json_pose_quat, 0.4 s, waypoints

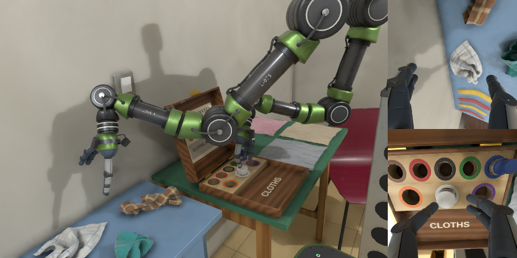R 349 179 861, 0 -1 -100, 18 -98 1, 52, tips 0 -35 146, 12 34 147, -12 34 146. L 532 686 973, 33 34 -88, -94 6 -33, 126, tips 0 75 145, 12 -74 147, -12 -74 147. Base. Camera -220 948 1357, 69 -63 -34, -70 -71 -10
{"right": {"position": [0.349, 0.179, 0.861], "rotation": [0.005, 0.996, 0.089, -0.001], "gripper": 0.052, "thumb": [0.000, -0.035, 0.146], "index": [0.012, 0.034, 0.147], "middle": [-0.012, 0.034, 0.146]}, "left": {"position": [0.532, 0.686, 0.973], "rotation": [0.247, -0.685, 0.686, 0.004], "gripper": 0.126, "thumb": [0.000, 0.075, 0.145], "index": [0.012, -0.074, 0.147], "middle": [-0.012, -0.074, 0.147]}, "base": [0.000, 0.000, 0.000]}

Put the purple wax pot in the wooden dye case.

{"right": {"position": [0.387, 0.030, 0.886], "rotation": [0.001, 0.996, 0.089, -0.002], "gripper": 0.054, "thumb": [0.000, -0.036, 0.146]}, "left": {"rotation": [0.248, -0.685, 0.686, 0.004]}}
